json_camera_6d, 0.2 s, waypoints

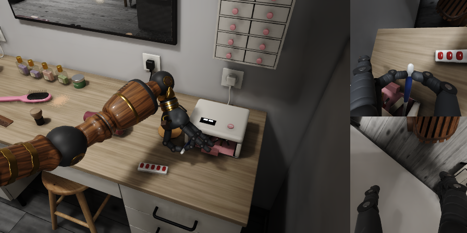R 44 688 377, 0 75 66, -41 -60 69, 126, tips 0 -75 145, 23 74 147, 0 74 147, -23 74 147. L 32 113 851, 31 94 14, -88 23 42, 6, tips 0 15 129, 23 -88 141, 0 -9 130, -23 -88 141. Camera 1492, 0 -75 -66
{"right": {"position": [0.044, 0.688, 0.377], "rotation": [-0.913, 0.272, -0.305, -0.409, -0.600, 0.688], "gripper": 0.126, "thumb": [0.000, -0.075, 0.145], "index": [0.023, 0.074, 0.147], "middle": [0.000, 0.074, 0.147], "ring": [-0.023, 0.074, 0.147]}, "left": {"position": [0.032, 0.113, 0.851], "rotation": [-0.366, 0.255, -0.895, -0.877, 0.226, 0.423], "gripper": 0.006, "thumb": [0.000, 0.015, 0.129], "index": [0.023, -0.088, 0.141], "middle": [0.000, -0.009, 0.130], "ring": [-0.023, -0.088, 0.141]}}

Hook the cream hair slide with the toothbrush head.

{"right": {"position": [0.044, 0.688, 0.377], "rotation": [-0.913, 0.272, -0.305, -0.408, -0.600, 0.688], "gripper": 0.126, "thumb": [0.000, -0.075, 0.145], "index": [0.023, 0.074, 0.147], "middle": [0.000, 0.074, 0.147], "ring": [-0.023, 0.074, 0.147]}, "left": {"position": [0.026, 0.123, 0.840], "rotation": [-0.364, 0.252, -0.897, -0.879, 0.224, 0.420], "gripper": 0.000, "thumb": [0.000, 0.000, 0.118], "index": [0.023, -0.089, 0.140], "middle": [0.000, 0.013, 0.116], "ring": [-0.023, -0.089, 0.140]}}
